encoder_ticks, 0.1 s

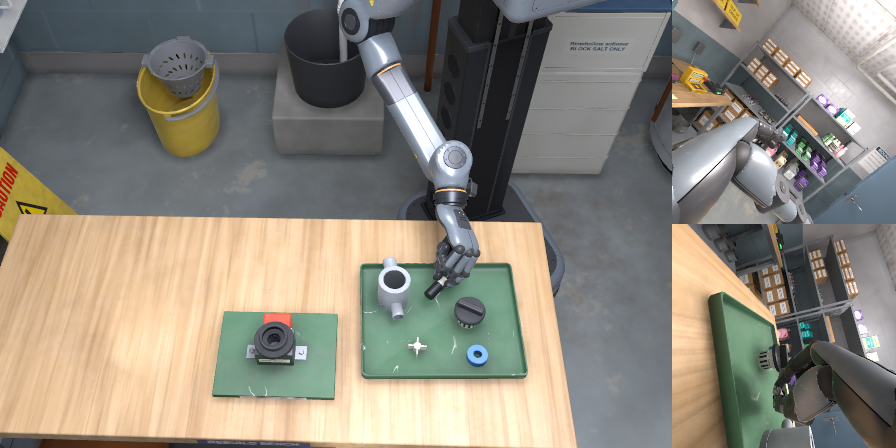R joints -34 28 -16 104 -63 -30 55, 405 -372 55, 33 -57 -75, 94 19 27, 0, tips 16 36 123, 24 58 124, 6 45 64, -14 43 56. L joints 21 37 -9 119 -127 40 -98, 563 22 496, 25 -96 -12, -97 -25 -2, 96, tips 17 13 122, 29 -106 123, 6 -107 125, -18 -107 121. Torso joints 782. Base. Camera 1009 -779 1222, -55 18 -81, 34 94 -2
1664,2372,1871,3234,1328,1701,2673,0,16,36,123,24,58,124,6,45,64,-14,43,56,2286,2472,1944,3400,604,2500,937,96,17,13,122,29,-106,123,6,-107,125,-18,-107,121,782,0,0,2048

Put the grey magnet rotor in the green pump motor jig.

1663,2373,1870,3240,1331,1698,2667,0,19,46,120,23,47,120,6,45,64,-13,43,56,2286,2472,1945,3400,604,2500,937,96,17,13,122,29,-106,124,6,-107,125,-18,-107,121,782,0,0,2048
